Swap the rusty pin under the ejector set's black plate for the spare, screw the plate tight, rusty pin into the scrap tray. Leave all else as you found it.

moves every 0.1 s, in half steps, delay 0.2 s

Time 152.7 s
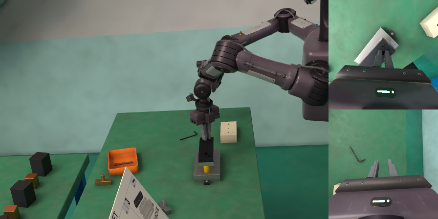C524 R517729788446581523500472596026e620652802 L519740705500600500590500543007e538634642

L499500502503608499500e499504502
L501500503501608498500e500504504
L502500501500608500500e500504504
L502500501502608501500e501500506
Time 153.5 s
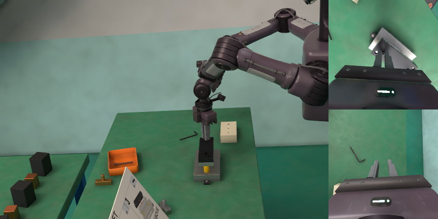C524 R517729789446581523500472596026e620652802 L519740705500600499540500408007e539632643

hold
L502498497500500500500
hold
hold
hold
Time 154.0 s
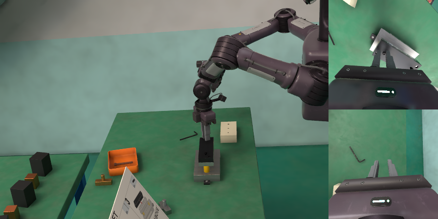C524 R517729789446581523500472596026e621652802 L519740706500600500536500407014e540631643

hold
L500500496
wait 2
R502498497
hold
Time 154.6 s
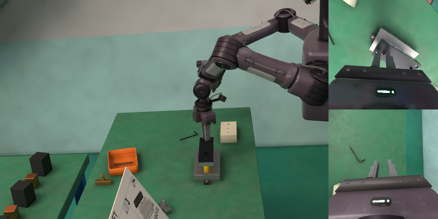C524 R517729789446581523500472596026e621652802 L519740705500600500537500407014e540631643

hold
L500498496500454500500
L500498496500406500500
L502500497500392500500
L501500498500392500500
L501498498502392501500
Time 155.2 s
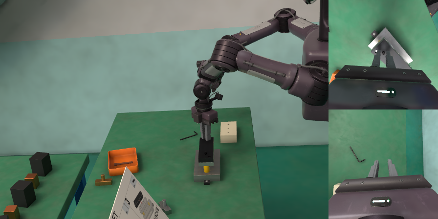C524 R517729789446581523500472596026e621652802 L519740705500600500567500425014e538634641

L502498497500392500500
L502500497500394500500
L502500497500392500500
L502498497500392500500e494524501
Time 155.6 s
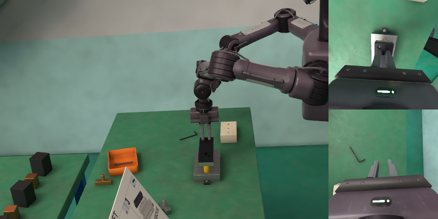C524 R517729789446581523500472596026e621652802 L519740705500600500600500500014e535641638

L501498498499392502500
L501500498500392500500e500504507
L502500497500392500500e502496508
L502498497500392500500e500504507
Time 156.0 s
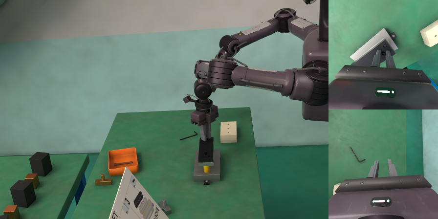C524 R517729789446581523500472596026e621652802 L519740705500600500559500581014e534646637

L502498497500392500500e501500506
L501498498500392500500e500504507
L501498498500392500500e501498506
L502500497500392500500
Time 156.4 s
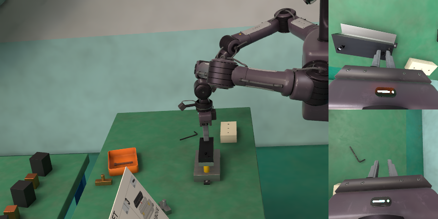C524 R517729789446581523500472596026e621652802 L519740705500600500490500599014e534646637

L502498497500392500500e500504507
L502500497500392500500e501498506
L501498498500394500500e502498508
L502498497500392500500e500504507
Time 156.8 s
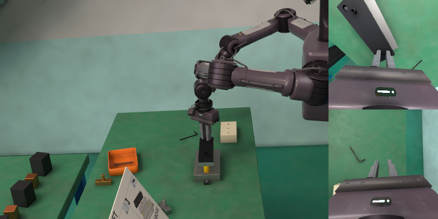C524 R517729789446581523500472596026e621652802 L519740705500600500419500559014e534646637

L502498497500400500500e501498506
L502500497500438500500
hold
hold
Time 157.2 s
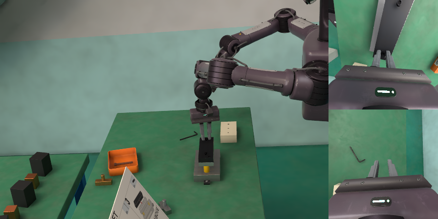C524 R517729789446581523500472596026e621652802 L519740705500600500402500482014e534645637

L502498497500500500485
hold
hold
hold
hold
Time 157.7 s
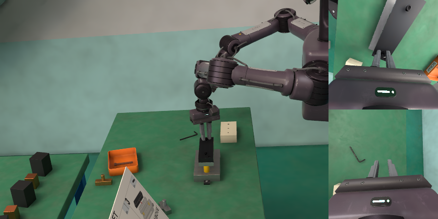C524 R517729789446581523500472596026e621652802 L519740705500600500404500473014e534646637

hold
L499500497500508500500
L499500497500546500500
L499500497502588501500e507478512
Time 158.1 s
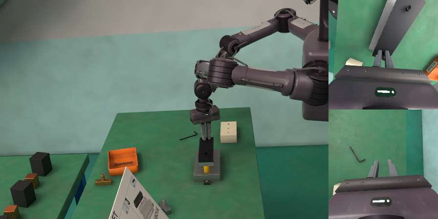C524 R517729789446581523500472596026e621652802 L519740705500600500403500474009e534646637

L499500497502606501500
L499500497500608500500
L499500497499608502500
L499500497501608503500e512472518
